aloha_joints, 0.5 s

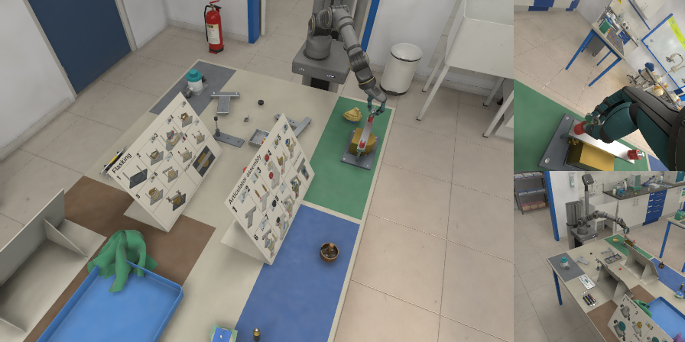R joints -28 50 2 50 30 57 -57, 536 370 152, -2 1 -100, 26 97 0, 12, tips 14 24 104, 18 49 106, 3 49 105. Torso joints 516. Base. Camera 1676 360 1032, -58 -26 -77, -40 92 -1
[-0.493, 0.868, 0.041, 0.877, 0.524, 0.992, -0.995, 0.15, 0.014, 0.024, 0.104, 0.018, 0.049, 0.106, 0.003, 0.049, 0.105, 0.516, 0.000, 0.000, 0.000]

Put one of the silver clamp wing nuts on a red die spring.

[-0.486, 0.893, 0.049, 0.869, 0.530, 0.989, -1.007, 0.00, 0.014, 0.033, 0.102, 0.018, 0.043, 0.104, 0.003, 0.046, 0.104, 0.516, 0.000, 0.000, 0.000]
